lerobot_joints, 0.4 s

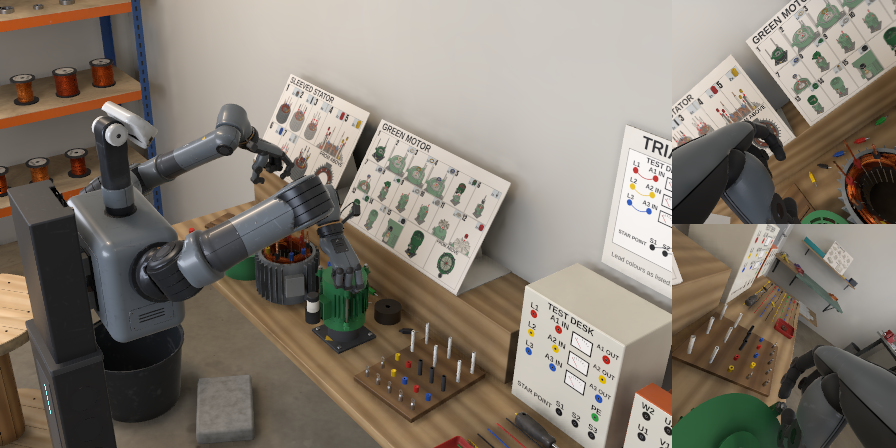R joints 115 51 -113 111 105 -95 167, 519 -170 184, -1 -1 -100, -11 -99 1, 1, tips 11 33 108, 25 57 109, 6 45 63, -14 43 57. L joints 34 62 -12 128 53 -100 52, 546 260 289, -1 0 -100, -99 -11 1, 28, tips 17 -16 108, 27 -78 109, 6 -44 75, -13 -40 66. Torso joints 610. Base. Camera -402 -1595 1292, 46 74 -48, 85 -53 0
{"right_j1.pos": 115.3, "right_j2.pos": 50.5, "right_j3.pos": -112.9, "right_j4.pos": 111.4, "right_j5.pos": 105.1, "right_j6.pos": -95.4, "right_j7.pos": 167.4, "right_grip.pos": 1, "right_thumb_x.pos": 11.5, "right_thumb_y.pos": 33.4, "right_thumb_z.pos": 107.9, "right_index_x.pos": 24.8, "right_index_y.pos": 57.1, "right_index_z.pos": 109.4, "right_middle_x.pos": 5.6, "right_middle_y.pos": 44.8, "right_middle_z.pos": 63.5, "right_ring_x.pos": -13.6, "right_ring_y.pos": 43.0, "right_ring_z.pos": 56.9, "left_j1.pos": 34.4, "left_j2.pos": 61.6, "left_j3.pos": -12.3, "left_j4.pos": 127.7, "left_j5.pos": 53.0, "left_j6.pos": -100.4, "left_j7.pos": 52.0, "left_grip.pos": 30, "left_thumb_x.pos": 16.9, "left_thumb_y.pos": -15.7, "left_thumb_z.pos": 107.7, "left_index_x.pos": 26.8, "left_index_y.pos": -77.5, "left_index_z.pos": 109.4, "left_middle_x.pos": 5.6, "left_middle_y.pos": -43.7, "left_middle_z.pos": 74.6, "left_ring_x.pos": -13.1, "left_ring_y.pos": -40.5, "left_ring_z.pos": 66.3, "t1.pos": 609.9, "forward.pos": 0.0, "left.pos": 0.0, "turn_left.pos": 0.0}

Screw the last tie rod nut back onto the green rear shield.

{"right_j1.pos": 116.1, "right_j2.pos": 64.9, "right_j3.pos": -118.3, "right_j4.pos": 130.9, "right_j5.pos": 72.3, "right_j6.pos": -80.4, "right_j7.pos": 135.0, "right_grip.pos": 4, "right_thumb_x.pos": 16.7, "right_thumb_y.pos": 31.7, "right_thumb_z.pos": 107.9, "right_index_x.pos": 25.7, "right_index_y.pos": 61.6, "right_index_z.pos": 109.5, "right_middle_x.pos": 5.6, "right_middle_y.pos": 43.6, "right_middle_z.pos": 73.3, "right_ring_x.pos": -13.5, "right_ring_y.pos": 40.3, "right_ring_z.pos": 64.7, "left_j1.pos": 34.4, "left_j2.pos": 61.5, "left_j3.pos": -12.4, "left_j4.pos": 127.6, "left_j5.pos": 52.9, "left_j6.pos": -100.3, "left_j7.pos": 52.0, "left_grip.pos": 30, "left_thumb_x.pos": 17.0, "left_thumb_y.pos": -15.7, "left_thumb_z.pos": 107.7, "left_index_x.pos": 26.9, "left_index_y.pos": -77.9, "left_index_z.pos": 109.3, "left_middle_x.pos": 5.6, "left_middle_y.pos": -43.9, "left_middle_z.pos": 74.4, "left_ring_x.pos": -13.3, "left_ring_y.pos": -40.6, "left_ring_z.pos": 66.0, "t1.pos": 610.0, "forward.pos": 0.1, "left.pos": 0.0, "turn_left.pos": 0.0}
